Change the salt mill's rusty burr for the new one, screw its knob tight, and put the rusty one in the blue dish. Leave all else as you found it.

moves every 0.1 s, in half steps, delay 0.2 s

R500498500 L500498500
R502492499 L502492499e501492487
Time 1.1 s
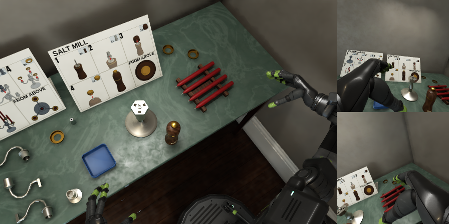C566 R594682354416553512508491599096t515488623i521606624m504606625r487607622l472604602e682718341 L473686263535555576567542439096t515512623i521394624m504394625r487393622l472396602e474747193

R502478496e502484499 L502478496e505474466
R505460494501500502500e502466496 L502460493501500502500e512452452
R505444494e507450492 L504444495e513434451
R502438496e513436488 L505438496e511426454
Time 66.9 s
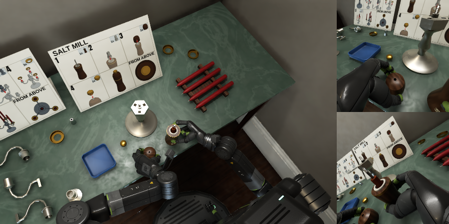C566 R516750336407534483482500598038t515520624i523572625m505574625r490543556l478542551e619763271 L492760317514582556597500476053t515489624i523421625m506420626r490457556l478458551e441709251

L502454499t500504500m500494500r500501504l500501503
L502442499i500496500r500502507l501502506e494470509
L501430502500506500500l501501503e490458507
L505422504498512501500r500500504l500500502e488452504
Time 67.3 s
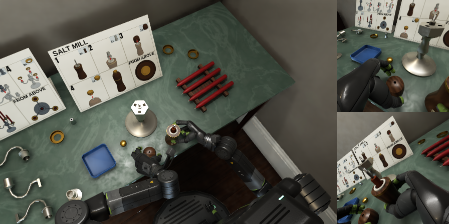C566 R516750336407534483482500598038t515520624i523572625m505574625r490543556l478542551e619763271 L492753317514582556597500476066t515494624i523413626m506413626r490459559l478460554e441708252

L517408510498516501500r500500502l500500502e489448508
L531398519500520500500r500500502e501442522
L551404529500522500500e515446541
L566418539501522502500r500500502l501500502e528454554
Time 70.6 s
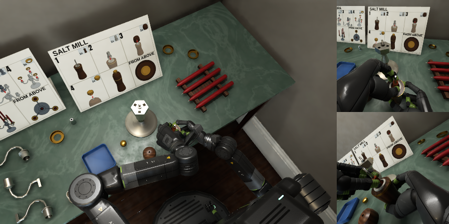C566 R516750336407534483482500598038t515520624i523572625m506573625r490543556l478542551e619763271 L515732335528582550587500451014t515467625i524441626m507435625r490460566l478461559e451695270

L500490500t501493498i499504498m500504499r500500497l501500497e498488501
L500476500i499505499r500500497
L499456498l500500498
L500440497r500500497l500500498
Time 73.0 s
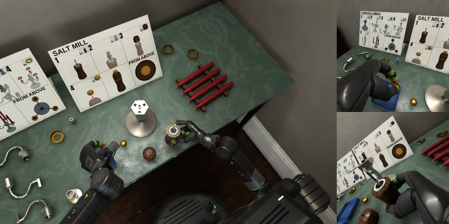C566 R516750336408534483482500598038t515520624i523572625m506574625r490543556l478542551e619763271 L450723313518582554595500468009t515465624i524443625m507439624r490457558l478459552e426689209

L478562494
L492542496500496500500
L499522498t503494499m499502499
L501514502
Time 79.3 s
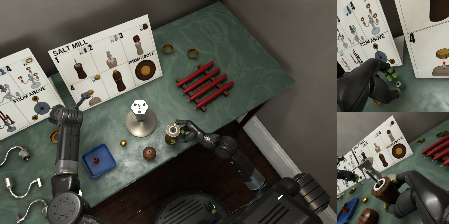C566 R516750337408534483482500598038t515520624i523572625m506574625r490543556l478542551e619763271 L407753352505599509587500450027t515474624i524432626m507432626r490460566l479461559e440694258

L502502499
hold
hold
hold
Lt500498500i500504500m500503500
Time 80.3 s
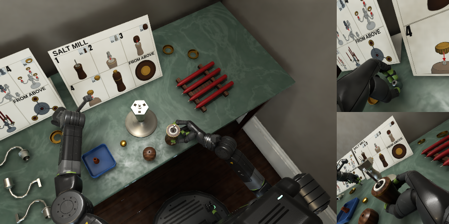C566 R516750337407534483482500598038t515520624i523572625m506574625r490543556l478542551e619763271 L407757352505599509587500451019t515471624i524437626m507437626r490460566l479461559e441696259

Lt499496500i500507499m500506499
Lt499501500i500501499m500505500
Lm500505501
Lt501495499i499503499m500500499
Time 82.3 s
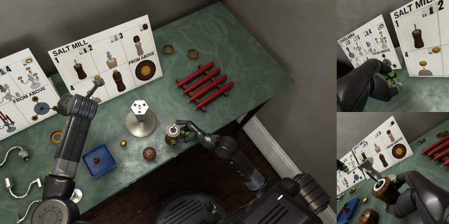C566 R516750337408534483482500598038t515520624i523572625m506574625r490543556l478542551e619763271 L424723350505599510587501451007t515467624i525445626m506445624r490458558l479459553e437679253

L605450484e513472518
L610454484e517474523
L613460484e520478527
L613464484e524474529
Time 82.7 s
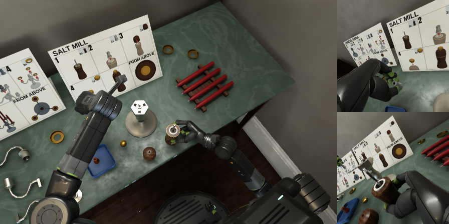C566 R516750337407534483482500598038t515520624i523572625m506574625r490543556l478542551e619763271 L446710346505599510587501451007t514467624i525445626m507445625r490458558l478458552e438673255

Re500500500 L613470484
L613472484
L614480483e539476543
Re500500500 L613480484e545452537
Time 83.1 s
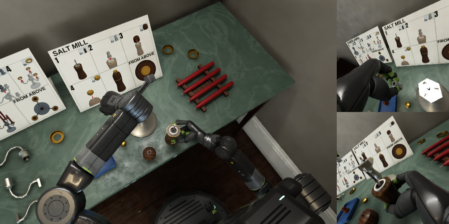C566 R516750337407534483482500598038t515520624i523572625m506574625r490543556l478542551e619762271 L465704343505599510587501451007t514467624i525445626m507445625r490458558l478458552e442668260

L614486483e552434534
L613498481e559434533
L614498483e567442537
L609508482e566462539
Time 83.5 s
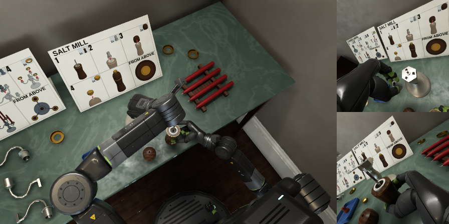C566 R516750337407534483482500598038t515520624i523572625m506574625r490543556l478542551e619763271 L490701340505599509587500451007t514467624i525445626m507445625r490458558l478458552e451661268

L600518484e566468536
L575532487t503492498r500499499e551484529
L550536493e534498522
L524534495e515514517
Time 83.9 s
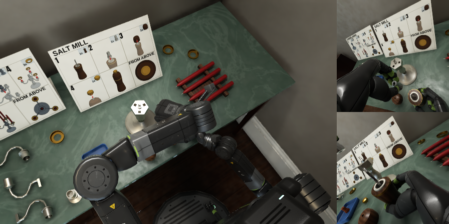C566 R516750337407534483482500598038t515520624i523572625m506574625r490543556l478542551e619763271 L509703337505599509587500451007t514467624i525445626m507445625r490458558l478458552e464651275

L506526498
L499520498
L499514498
hold
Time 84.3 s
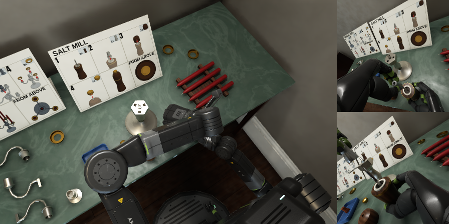C566 R516750337407534483482500598038t515520624i523572625m506574625r490543556l478542551e619762271 L516710336505599509587500451007t515467624i525445626m507445625r490457557l478458552e469652278

L499502498
hold
hold
hold
hold
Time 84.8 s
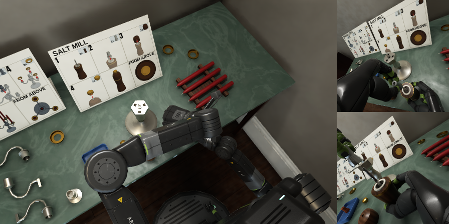C566 R516750337407534483482500598038t515520624i523572625m506574625r490543556l478542551e619762271 L516712336505599509587500451007t515467624i525445626m507445625r490457557l478458552e468654279

L497498500
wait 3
L499502498
L499506498
L499508498
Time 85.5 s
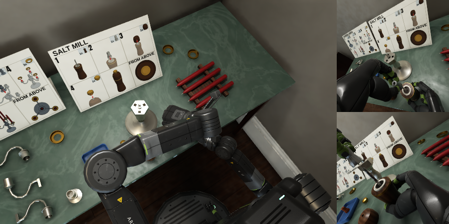C566 R516750337407534483482500598038t515520624i523572625m506574625r490543556l478542551e619762271 L515712336505599509587500451007t515467624i525445626m507445625r490457557l478458552e468654279

L497508500
Rt502535488i499482495m500485495 L497510500
L499510498t501492498i498506498
L499510498
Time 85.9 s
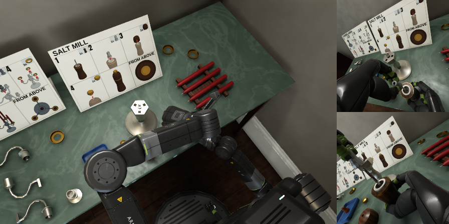C566 R516750337407534483482500598038t515520624i523572625m506574625r490543556l478542551e619762271 L515714336505599509587500450007t515467624i525445626m507445625r490457557l478458552e468655279

L500510500
hold
hold
hold
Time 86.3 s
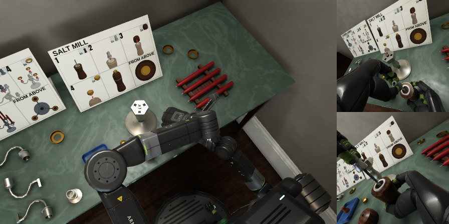C566 R516750336407534483482500598038t515520624i524572625m507574625r490543556l478542551e619762271 L515716336505599509587500451007t515467624i524445626m507445625r490457557l478458552e468656279

L500502497500506500500
L500506497500512500500
L499508498500520500500
L497506500500526500500
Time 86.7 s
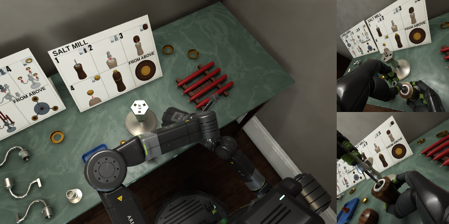C566 R516750337407534483482500598038t515520624i524572625m507574625r490543556l478542551e619762271 L515717336505599509586500450007t515467624i524445626m507445625r490457557l478458552e468656279

L496504498500530500500
L496504498502532499500e476496481
L497502500502528499500
L499502498500524500500
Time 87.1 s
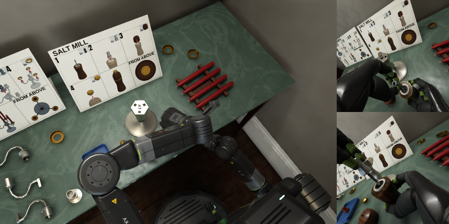C566 R516750337407534483482500598038t515520624i524572625m507574625r490543556l478542551e619762271 L515718336507599508575500434007t515467624i524445626m507445625r490457557l478458552e464658277

L502500499500516500500
hold
hold
L499498498
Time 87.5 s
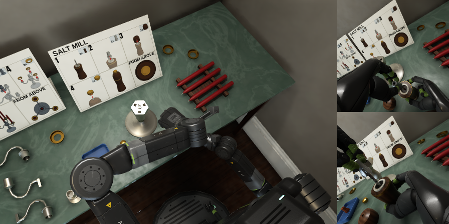C566 R516750337407534483482500598038t515520624i524572625m507574625r490543556l478542551e619763271 L515719336508599507565500424007t515467624i524445626m507445625r490457557l478458552e460657275

hold
L499504498
L499516498
L500530500
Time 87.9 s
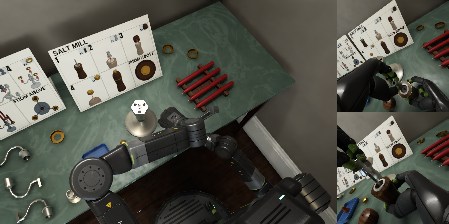C566 R516750337407534483482500598038t515520624i524572625m507574625r490543556l478542551e619763271 L515719336508599507565500424007t515467624i524445626m507445625r490457557l478458552e460657274

Rt503535488 L500540500
L499544498
L499544498
L499536498
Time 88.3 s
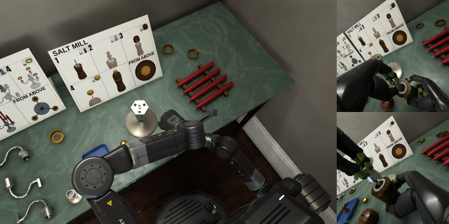C566 R516750337407534483482500598038t515520624i524572625m507574625r490543556l478542551e619763271 L515726336508599507565500424007t515467624i524445626m507445625r490457557l478458552e460660276

L499524498
L499512498
hold
hold
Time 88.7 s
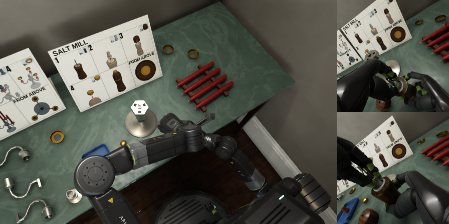C566 R516750337407534483482500598038t515520624i524572625m507574625r490543556l478542551e619763271 L515732336508599507565500424007t515467624i524445626m507445624r490457557l478458552e460665277

hold
Lt500496499i499503499m500501500
L499502498500498500500t500501500i500501500m500501500
Rt504535488 Li500499500m500499500
L500500497t500501500i500498500m500498500
L502490499t500502500i500497500m500497500
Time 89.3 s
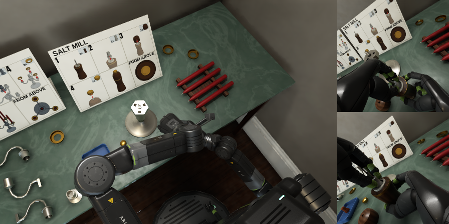C566 R516750337407534483482500598038t515520624i524572625m507574625r490543556l478542551e619763271 L515732336508599507565500424009t515469625i524444626m507445625r490457557l478458552e460665277

L502478499t500503500i500497500m500496500
L500460500t500508500i500488499m500490500r500500502l500500502
L499450498t500512500i500485500m500485501r500500504l501503503e500468490
L499442498t500515500i499482500m500482501r500502506l501502504
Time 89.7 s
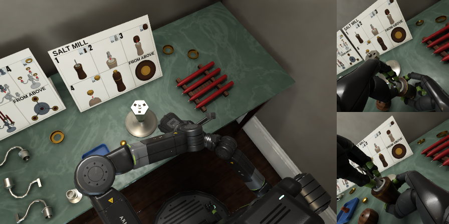C566 R516750337407534483482500598038t515520624i524572625m507574625r490543556l478542551e619763271 L515730336508599507565500424015t515471625i524441626m507441624r490457557l478458552e460665277

L498442497t500517500i499483500m500481501r500501504l500501502
L487452489503498498500t500517500i500483500m500482500l500500502
L473466477507498492500t500510500r500500502l500500502
L452484458511498487500r500500502
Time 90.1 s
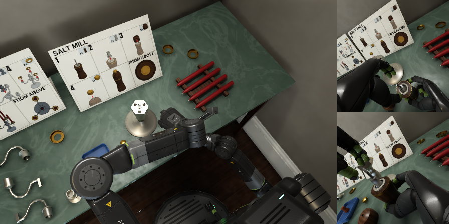C566 R516750337407534483482500598038t515520624i524572625m507574625r490543556l478542551e619763271 L515719336508599508565500424054t514489625i523419626m507419626r490459563l478460556e460659275

L433498443515496484500l500500502e417512417
L422520431517496483500r500501501
L422534431519496481500r500501501
L424550434517496480500l501500501
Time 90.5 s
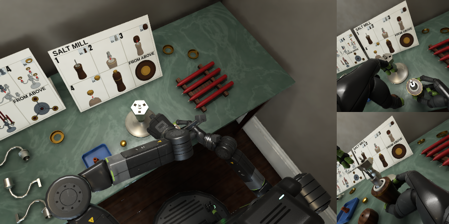C566 R516750337407534483482500598038t515520624i524572625m507574625r490543556l478542551e619763271 L505717328516597516567501426071t514496625i524411626m507410625r490459565l478461558e449659264

L430562439517496480500r500500501
L439576448517496480500e450576385
L452586458519496481500e464574397
L470586473517498483500
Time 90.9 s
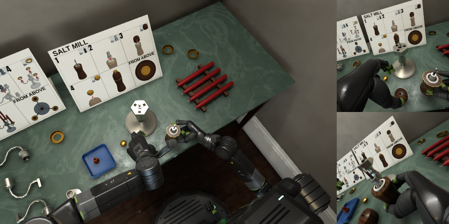C566 R516750336408534483482500598038t515520624i524572625m507574625r490543556l478542551e619763271 L491727316529592528569501428071t514496625i524411626m507410625r490460566l479461559e432671242

L484580485514498485500
L495554496510498490500
L500538500505498494500
L501522502
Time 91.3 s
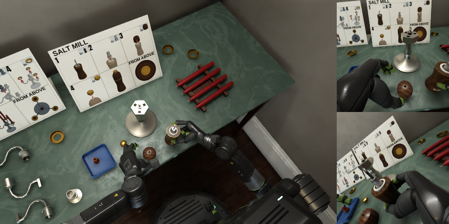C566 R516750336408534483482500598038t515520624i524572625m507574625r490543556l478542551e619763271 L485743311538584538571500429071t514496625i524411626m507410625r490459566l479461559e427685225

L501516502502500496500
hold
Rt505536488
hold
